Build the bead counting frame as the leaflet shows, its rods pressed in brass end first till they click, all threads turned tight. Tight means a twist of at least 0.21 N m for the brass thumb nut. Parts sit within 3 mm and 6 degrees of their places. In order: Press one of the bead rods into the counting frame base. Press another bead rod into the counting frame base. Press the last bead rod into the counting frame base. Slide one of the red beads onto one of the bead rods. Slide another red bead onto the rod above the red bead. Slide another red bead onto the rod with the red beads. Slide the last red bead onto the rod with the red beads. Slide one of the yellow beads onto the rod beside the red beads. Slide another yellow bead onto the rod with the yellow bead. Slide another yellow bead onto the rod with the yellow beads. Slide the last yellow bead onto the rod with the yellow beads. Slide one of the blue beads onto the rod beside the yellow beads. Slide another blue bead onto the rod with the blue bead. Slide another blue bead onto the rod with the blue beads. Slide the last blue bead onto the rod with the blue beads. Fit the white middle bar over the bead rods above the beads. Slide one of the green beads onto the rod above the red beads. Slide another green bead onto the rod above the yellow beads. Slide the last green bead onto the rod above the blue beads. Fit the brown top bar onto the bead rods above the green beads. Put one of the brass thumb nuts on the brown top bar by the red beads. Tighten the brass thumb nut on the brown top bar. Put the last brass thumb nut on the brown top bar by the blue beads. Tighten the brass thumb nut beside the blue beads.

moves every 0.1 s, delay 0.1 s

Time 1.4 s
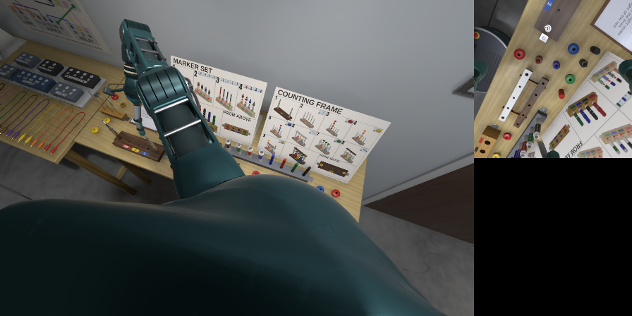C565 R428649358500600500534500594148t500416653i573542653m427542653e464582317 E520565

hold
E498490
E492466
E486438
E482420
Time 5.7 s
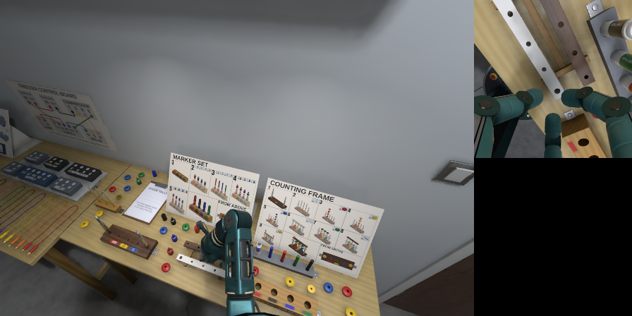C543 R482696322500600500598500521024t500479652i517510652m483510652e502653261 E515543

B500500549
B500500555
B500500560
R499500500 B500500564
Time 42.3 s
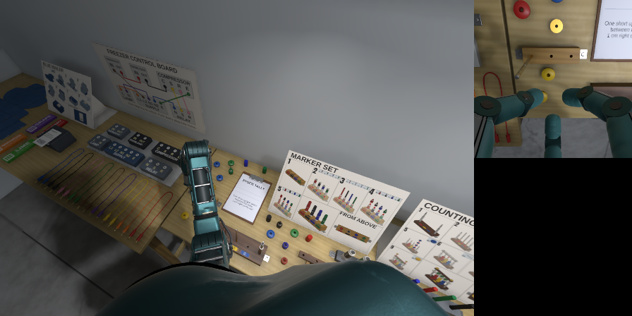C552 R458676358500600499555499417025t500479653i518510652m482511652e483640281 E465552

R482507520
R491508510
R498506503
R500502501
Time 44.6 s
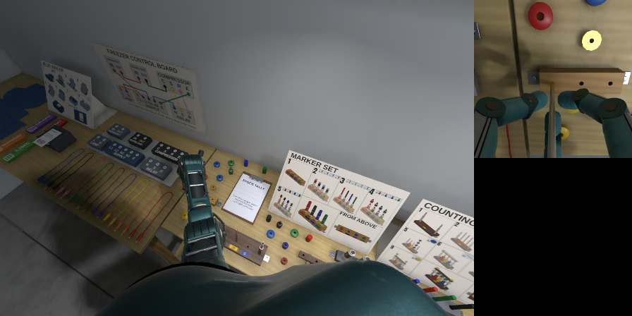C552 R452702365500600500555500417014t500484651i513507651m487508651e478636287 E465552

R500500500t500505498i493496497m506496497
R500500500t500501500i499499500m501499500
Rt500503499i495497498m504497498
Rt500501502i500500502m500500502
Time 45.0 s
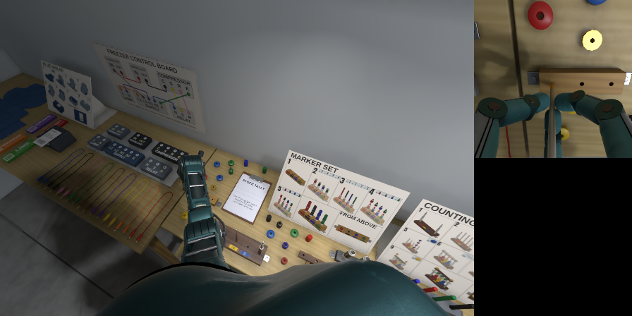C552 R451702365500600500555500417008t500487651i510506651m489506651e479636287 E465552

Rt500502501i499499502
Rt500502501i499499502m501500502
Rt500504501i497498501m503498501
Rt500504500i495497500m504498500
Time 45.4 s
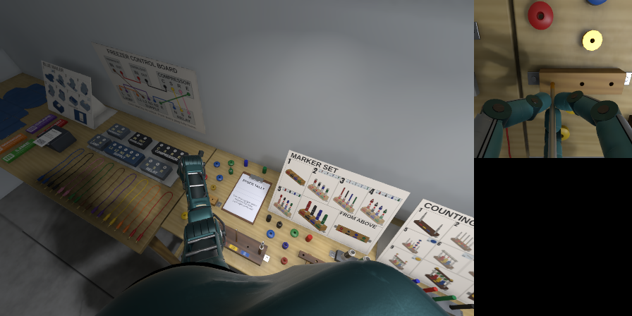C552 R451702365500600500555500417004t500489653i509505653m490506653e478636287 E465552

Rt500501499i498499499m501499499
Rt500505497i493496495m506496496
Rt500509494i488493491m512493492
Rt500510495i487493492m513492492
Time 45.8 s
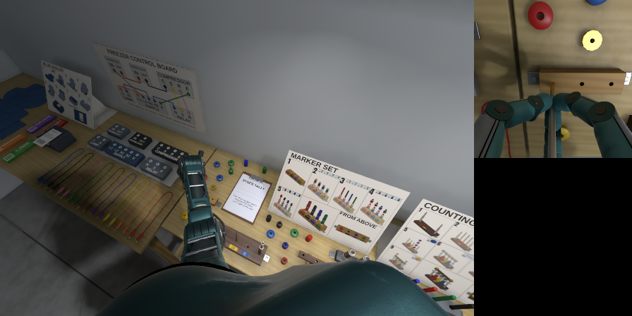C552 R451702365500600500555500417002t500490652i507504652m491505652e478636287 E465552

Rt500508496i490494494m510494494
hold
hold
R500492500
R500482500
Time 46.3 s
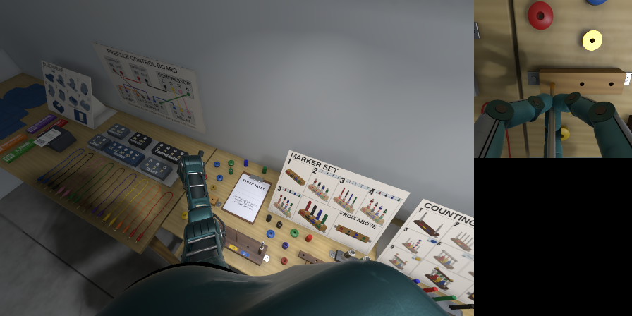C552 R451702365500600500555500417001t500491652i507504652m492505652e478636287 E465552

R501474499
R504470497
R516474488
R529482478499499500500t500509495i489494493m511493493
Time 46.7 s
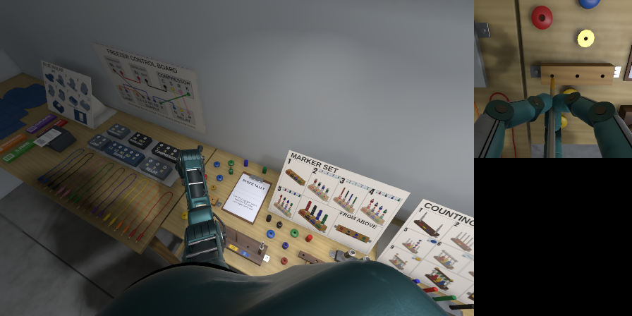C552 R452692365500600501555501417001t500491652i507504652m492505652e479637286 E465552

R538487471t500510495i488493492m513492492
R541488468499499500500t500511494i486492491m514491491
R542488466499499500500
R541488466499499500500
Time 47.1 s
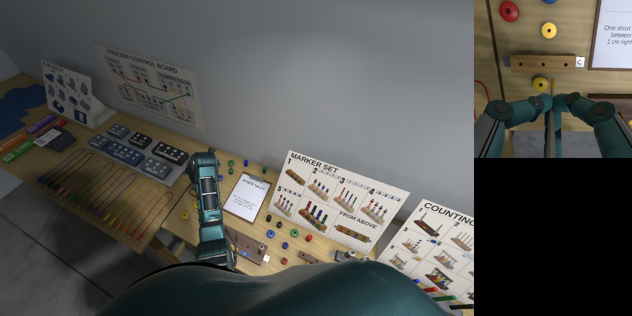C552 R467685354500600500556501417001t500491652i506504652m492505652e486644275 E465552

R541489465499499500500
R541489464
R540488464
R539487464499499499500
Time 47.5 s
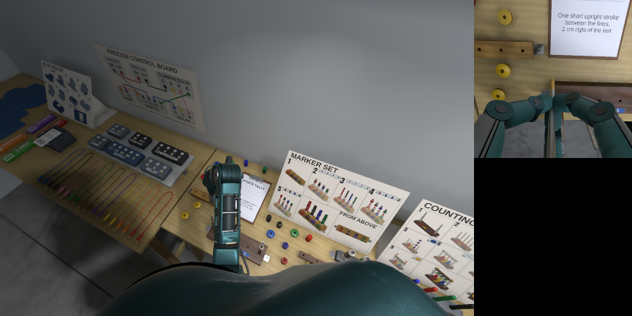C552 R484680338499600500557501418001t500491652i506504652m492505652e493649263 E465552

R538488463
R537489461
R534492458499500499500
R529495457
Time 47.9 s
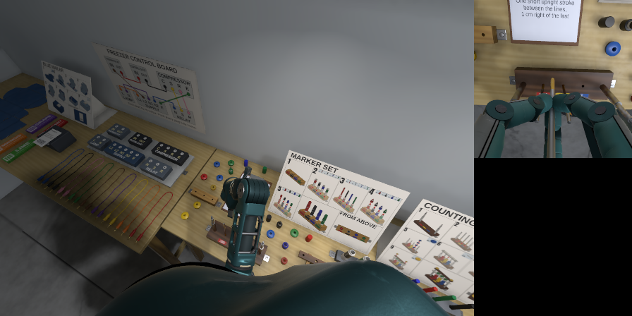C552 R503674320500600501558501418001t500491652i506504652m492505652e496651250 E465552

R519501460
R510509467
R504523481
R502535494
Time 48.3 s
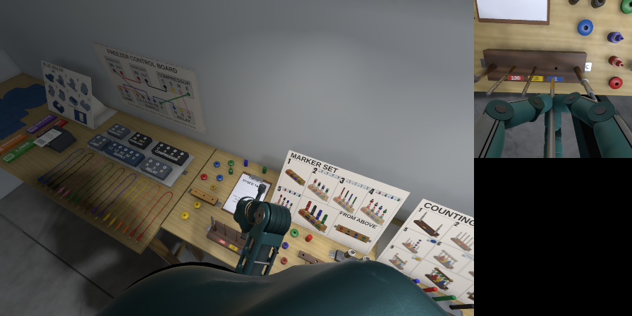C552 R510676305500600501558500418001t500491652i506504652m492505652e492652239 E465552

R501541500
R500539501
R500529500i487492492m514491491
R500518499m514491491
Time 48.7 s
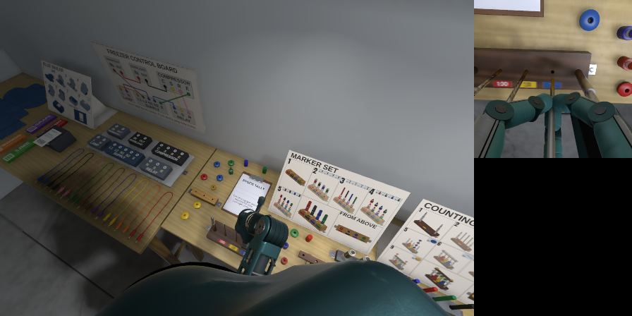C552 R510692304500600499558499418001t500491652i506504652m492505652e489652234 E465552

R500508499m514491491
Rm514491491
Rm513490491
Rm513490491
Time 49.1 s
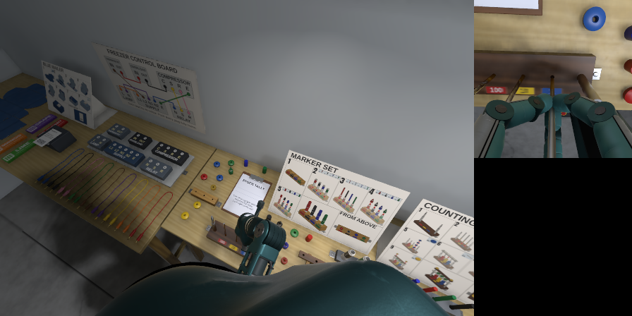C552 R510695304500600500558500418001t500491652i506504652m492505652e489652233 E465552

R500500500m513490491
R500503500m513490491
R500506501m513490491
R500507501m513490491
R500507500m513490491
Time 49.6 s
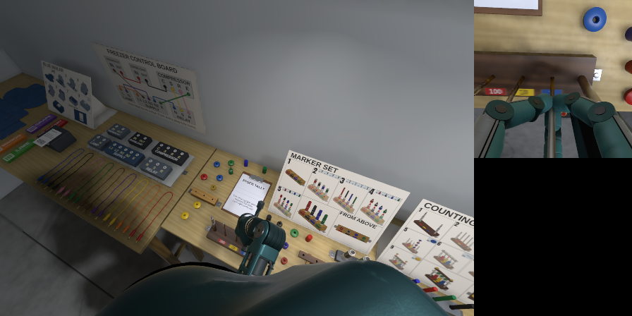C552 R510697304500600500558500418001t500491652i506504652m492505652e489652233 E465552

R500504500m513490491
Rm513490491
R500500500m513490491
Rm513490491
R500501500m513490491
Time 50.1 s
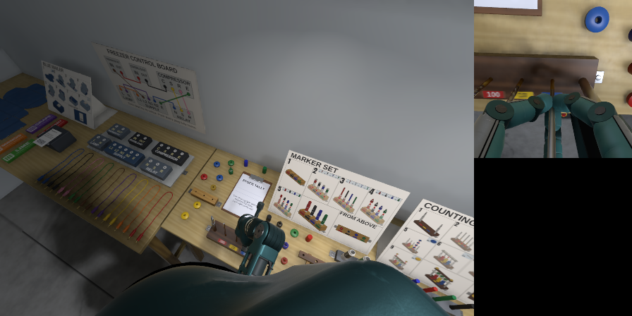C552 R510699304500600500558500418001t500491652i506504652m492505652e489652233 E465552

R500504500m513490491
R500507500m513490491
R500508499m513490491
R500509498m513490491
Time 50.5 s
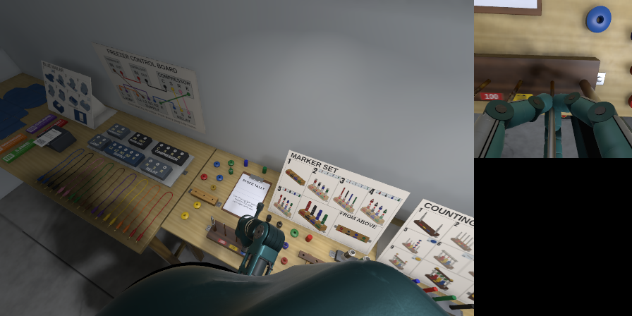C552 R510701304500600500558500418000t500491652i506504652m492505652e488652233 E465552

R499510498m513490491
R499511497m513490491
R499511498i486492491
R499509498
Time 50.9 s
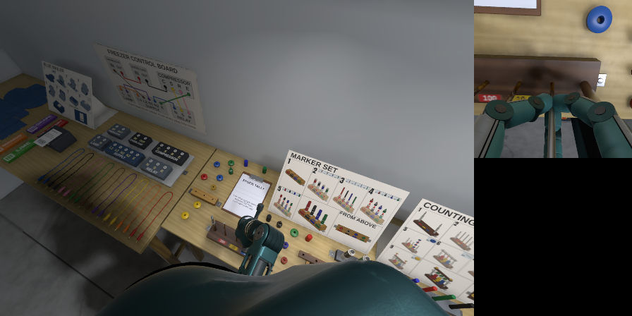C552 R510702305501600501558500418000t500491652i506504652m492504651e488652233 E465552

R499504499
R499500500
R499496500
R499494500
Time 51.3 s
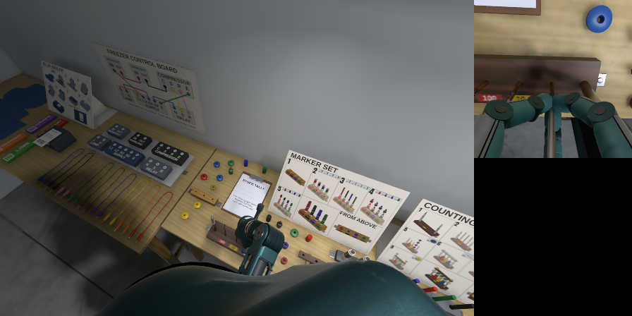C552 R510701304500600500558500418001t500491652i506504652m492505651e488652232 E465552

R500494501
R500495500501500500500
R499495500
hold
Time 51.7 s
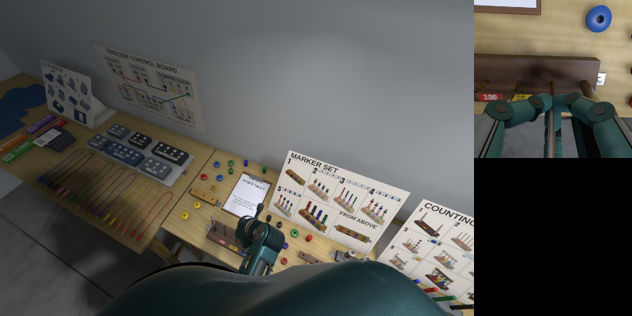C552 R510701303500600500558500418001t500490652i506504652m492505652e488652232 E465552

Rt500509496i489494493m511494494
R500497500t500503499i496498498m504498498
Rt500499500i501500500m500500499
R500498500t500498500m499500500
Rt500498499i501501499m499501499
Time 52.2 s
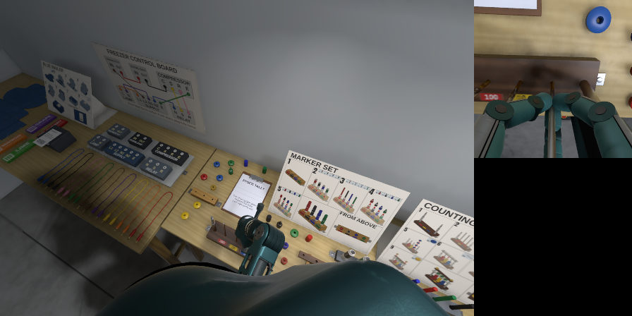C552 R510700304500600500558500418004t500489653i508504653m490506652e488652232 E465552

Rt500497499i502501499m499501499
Rt500494500i507504500m495503500
Rt500491500i510506500m492505500
Rt500493501
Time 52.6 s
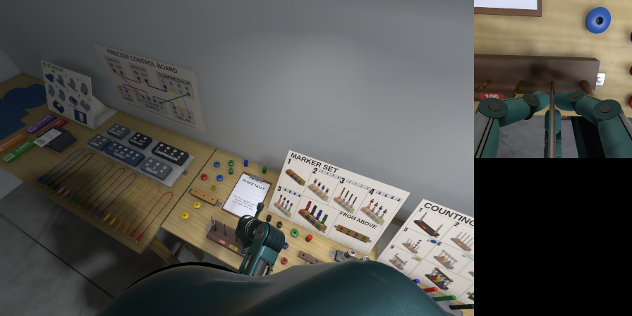C552 R510700304500600500558500418012t500485652i512507652m487507652e488652232 E465552

hold
hold
hold
R499500499
hold
